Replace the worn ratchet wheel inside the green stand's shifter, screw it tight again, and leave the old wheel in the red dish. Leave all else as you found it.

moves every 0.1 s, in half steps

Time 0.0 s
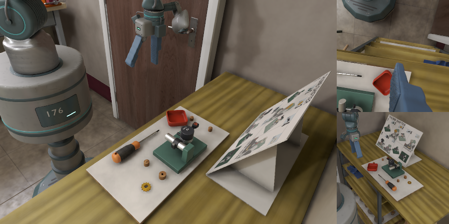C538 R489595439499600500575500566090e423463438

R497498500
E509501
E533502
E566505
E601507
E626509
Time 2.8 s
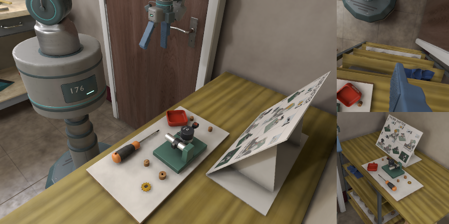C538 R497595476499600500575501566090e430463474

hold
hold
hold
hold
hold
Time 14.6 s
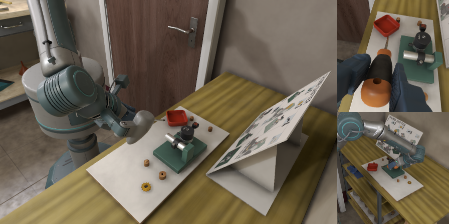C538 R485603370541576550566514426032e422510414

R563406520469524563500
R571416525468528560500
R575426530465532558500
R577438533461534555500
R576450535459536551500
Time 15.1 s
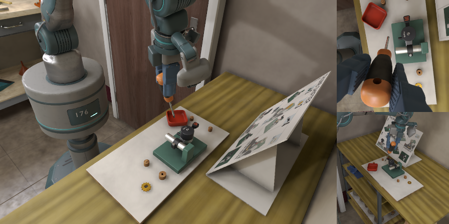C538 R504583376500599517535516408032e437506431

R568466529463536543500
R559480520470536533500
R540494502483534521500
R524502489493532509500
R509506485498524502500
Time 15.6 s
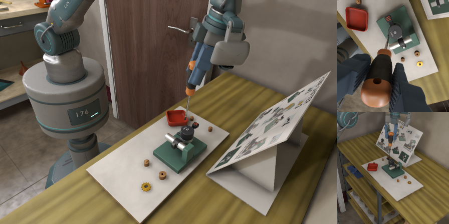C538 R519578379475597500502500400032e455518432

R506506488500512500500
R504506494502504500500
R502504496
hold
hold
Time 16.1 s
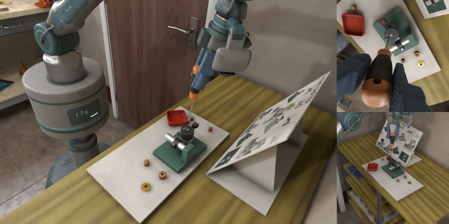C538 R520580377475597502496501400032e458522430

hold
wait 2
R494498498
R492498498
hold
hold
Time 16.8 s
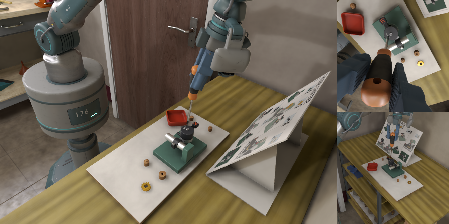C538 R520580377475597502497501400032e458522430

hold
R496500502496502498500
R494504502494502496500
R494506504494500496500
R494506502496500496500
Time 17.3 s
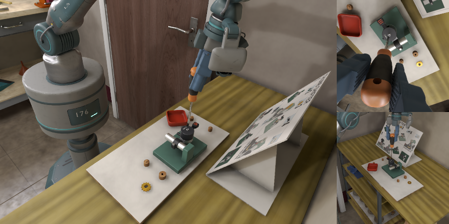C538 R519582377477597498496497400032e456519432

R496504502
R496500500498500498500
hold
hold
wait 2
R498500502
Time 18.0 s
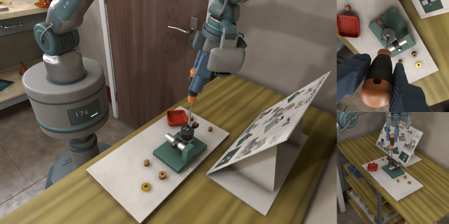C538 R519582377478597497496496400032e455517433

R496506502
R496510502
R498510502500498500500
R500506502500484500500
R502502502500464500500
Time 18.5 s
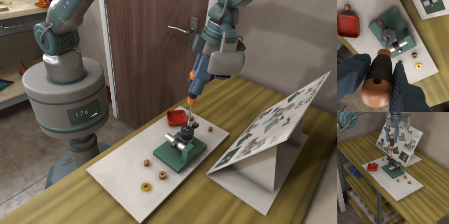C538 R519584378477597496497496400032e455517433

R506502504500430500500
R510502505500400500500
R510502509500386500500
R508502510502384501500
R506500512502384501500
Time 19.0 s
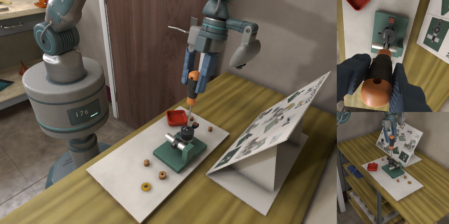C538 R522585379488597480575496434032e449509440

R502500514500382500500
R500498516500382500500
R498500515501384502500
R495500514500384502500
R490498515500384502500
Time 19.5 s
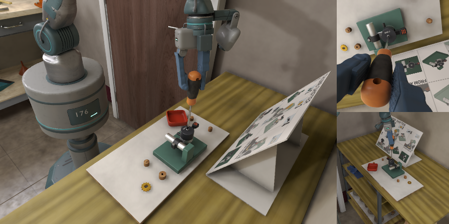C538 R523585383511597480594496534032e437500446

R487498512500386500500
R486500510501388503500
R485500507500386503500
R482500505499384503500
R481500501499384503500
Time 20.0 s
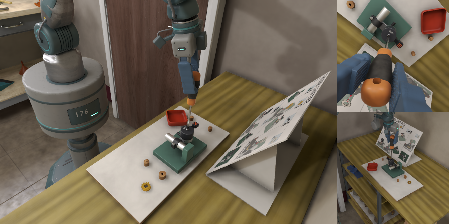C538 R519585385523597500519496598032e432498443

R482500499498384502500
R482500495498382502500
R483500494498382501500
R487500491497382501500
R489500489497382500500
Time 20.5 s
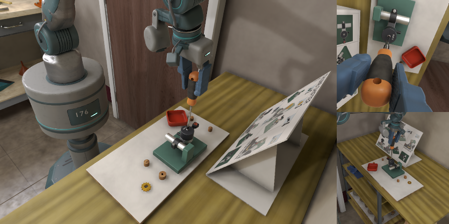C538 R516585384512597520423496564032e438505433

R491500486497382500500
R494500485496388502500
R497500488496412501500
R498500494498442500500
R496500498498472500500
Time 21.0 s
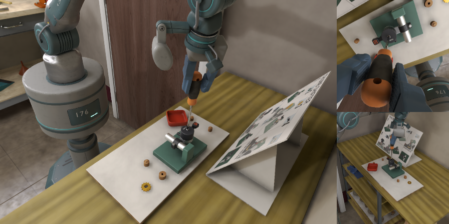C538 R515584381494597522401496488032e447514428

hold
hold
R498492500
R498486502
R495484503500516500500
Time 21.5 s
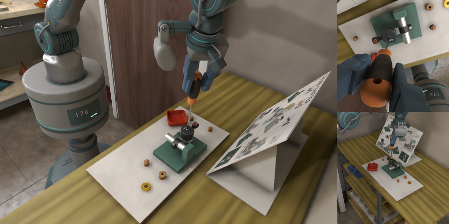C538 R515584380492597521402496480032e448514428

R494488507500536500500
R496494510500570500500
R499496516500598498500
R501496516500612498500
R502494516499616498500
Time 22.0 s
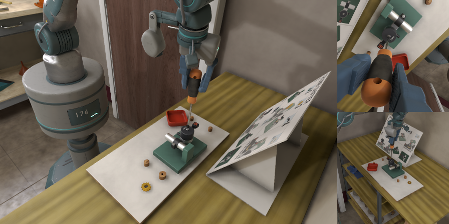C538 R515583383505597522407496536032e440507432

R507496514500618500500
R510496512502616499500
R514496508501616498500
R513496504501616498500
R514496503500616498500
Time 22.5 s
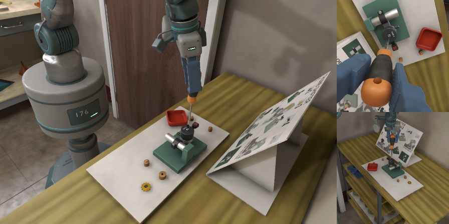C538 R519583385522597504497497600032e432499442

R514496499500618500500
R513496496502618500500
R512496493501616497500
R509496489501616497500
R508496489499618499500
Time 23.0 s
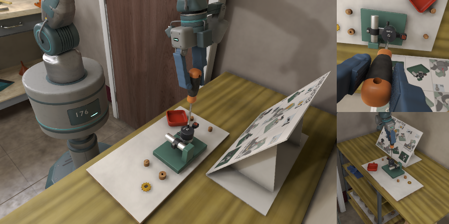C538 R522582384515597483585496552032e435499446

R504498486500618500500
R499498485501616498500
R496498485500616498500
R493498485500618498500
R490498486500618500500
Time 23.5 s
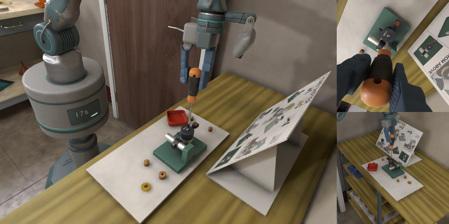C538 R523583380493598479587496450032e447507442

R486498487500618500500
R484498490500616500500
R482498494500612500500
R484496497500586500500
R488496499500554500500
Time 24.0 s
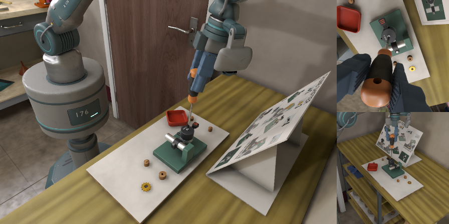C538 R520583378479597494513496401032e454516434

R492496501500524500500
R496498500500508500500
R498498500
hold
hold
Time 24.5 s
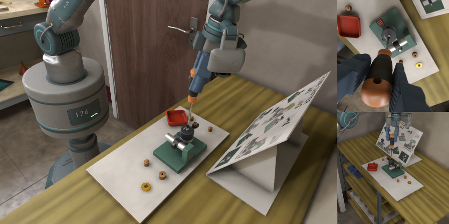C538 R519583378478597497496496400032e455517433

R496502502
R496506502
R496508502
R498508500500498500500
R500504500500484500500
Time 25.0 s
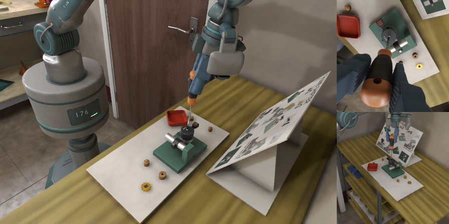C538 R519584378478597497498496400032e455517433

R502504502500464500500
R506502504498432500500
R509502507498402500500
R510502509500386500500
R507502510502382501500
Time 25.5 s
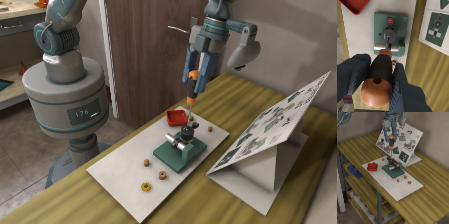C538 R522584379486597481568496426032e451511439

R504502511502382501500
R502502514500382500500
R499502514500384500500
R498502513501384502500
R495502512502384502500
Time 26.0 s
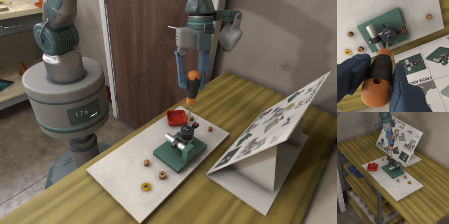C538 R522585383509597479597496524032e439501445

R490502513502384502500
R488502510500386500500
R485502509499388502500
R485502507499388501500
R483502504499384503500
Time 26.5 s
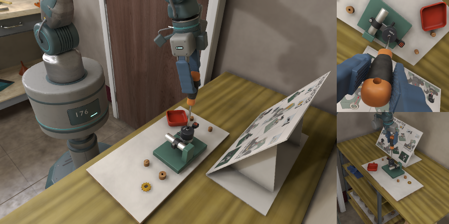C538 R520584385523597497529496596032e432498444

R483502501499384503500
R483502497498384502500
R484502495498384502500
R485502492498382501500
R487502489497382501500
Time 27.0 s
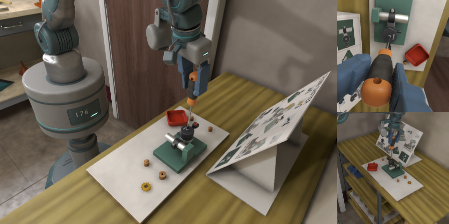C538 R516584384514597519430496572032e436503435

R490502487497384500500
R493502488497384500500
R495502487496386500500
R497502490498412501500
R500502494498444500500
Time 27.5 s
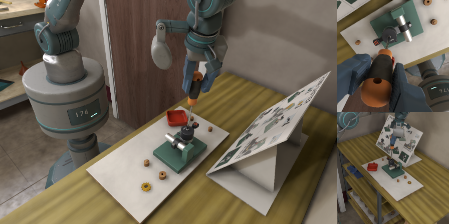C538 R516584381494597522401496488032e447514428

R498502498498472500500
hold
hold
R496494501
R498486502
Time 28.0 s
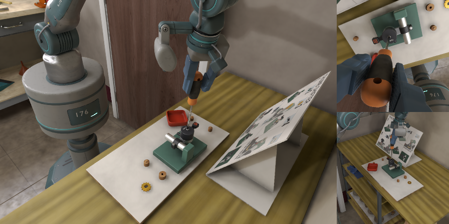C538 R516584380492597521402496480032e448515428

R497484503500516500500
R497488505500536500500
R494494509500570500500
R497494514500600498500
R499494516500614498500
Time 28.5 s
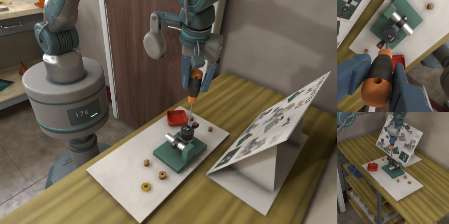C538 R516583382505597522407496537032e443509430

R502496514499616498500
R506498512502616499500
R509496511502616499500
R511496509500616500500
R513496506500616500500
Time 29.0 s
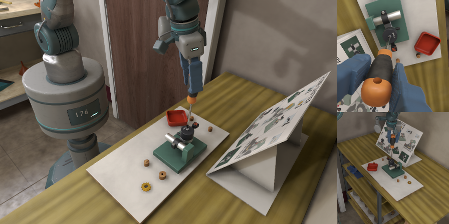C538 R518583385521598506486497599032e433500440

R514496503500616498500
R512496500500618498500
R512496498502618498500
R511496495501616497500
R510498490501616497500
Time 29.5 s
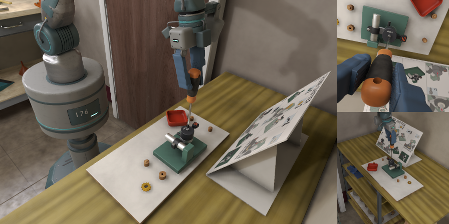C538 R522583384517597485579496561032e433498446

R507498490500618500500
R503496488500618500500
R501496485501618498500
R496498485500616498500
R493498487500616500500
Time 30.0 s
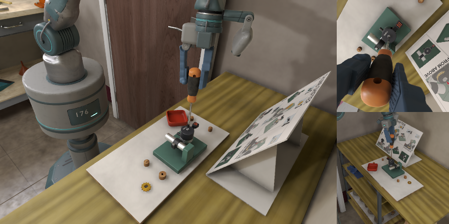C538 R523583381495598479592496460032e444504443

R490498488500618500500
R487498489499618498500
R484498490499616499500
R483498493500612500500
R486498496500586500500
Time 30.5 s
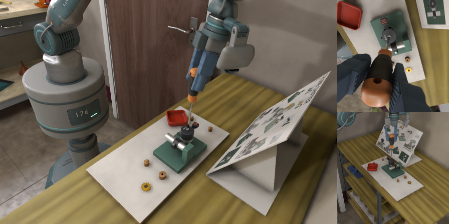C538 R520583378479598493513496401032e453515435

R490498498500554500500
R494496502500524500500
R496498502500508500500
hold
hold
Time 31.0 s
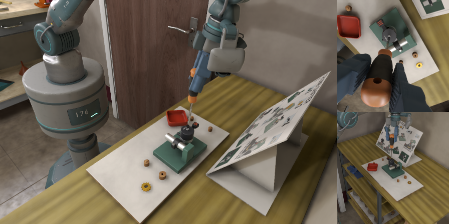C538 R519583378478597497496496400032e455517433

R496500502
R496504502
R496506502
R498506500500498500500
R500504500500484500500
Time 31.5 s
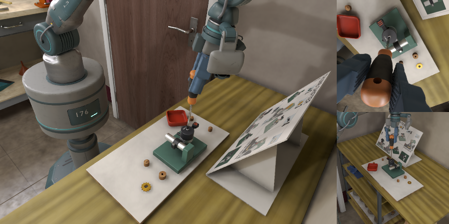C538 R519584378478597497496496400032e455517433

R502502502500464500500
R504500504500432500500
R507500507500402500500
R508500508500386500500
R507500510500384500500
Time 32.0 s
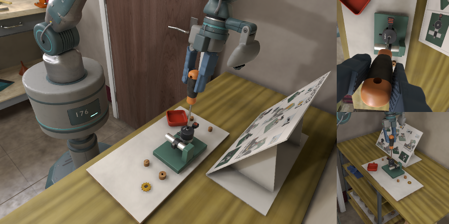C538 R522584380486597481568495427032e451511439

R504500511502384501500
R502500511501384502500
R500500512501384502500
R495500512500384500500
R493500511500384500500
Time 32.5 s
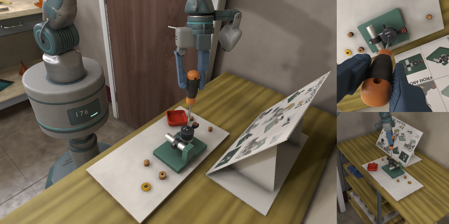C538 R522584383509597479597496523032e439501445

R490500511500384502500
R490500509499386502500
R487500509499388502500
R486500506499386501500
R485500503499384503500
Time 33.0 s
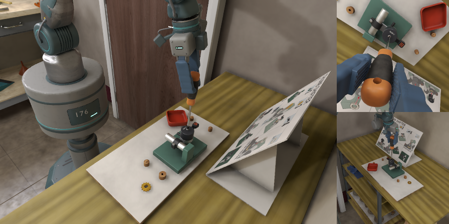C538 R519584385523597497529496596032e432498444

R485500500499384503500
R483500497498384502500
R484500496498382502500
R487500493498382501500
R489500490497384501500
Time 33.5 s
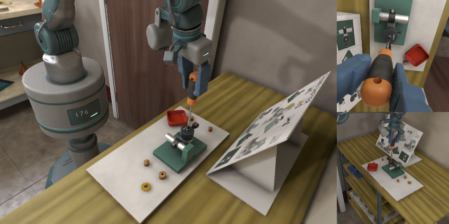C538 R516584384513597519431495572032e437504435

R490500490497384500500
R493500488497382500500
R496500488497386499500
R499500490498412501500
R500500494498444500500
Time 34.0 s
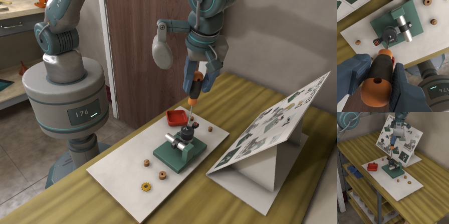C538 R516584380493597522401496488032e447514428

R498500498498472498500
hold
hold
hold
R498494502
R498488502498504500500
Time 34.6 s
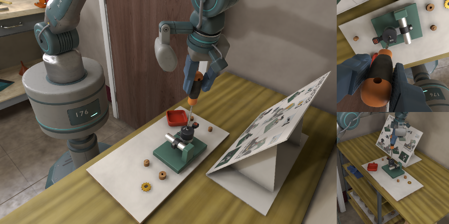C538 R516584380492597521402496480032e448515428

R497484503498516500500
R497486505500536500500
R494494509500568500500
R497496512500598498500
R499494516500614498500
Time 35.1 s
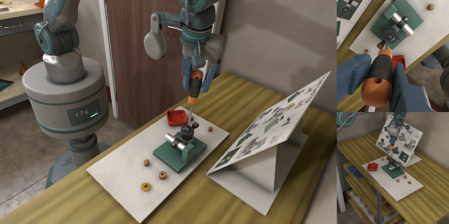C538 R516583382505598521407497536032e443510430

R502494514501616498500
R506496512502616499500
R508498509502616499500
R508498509500616500500
R510496507500618500500
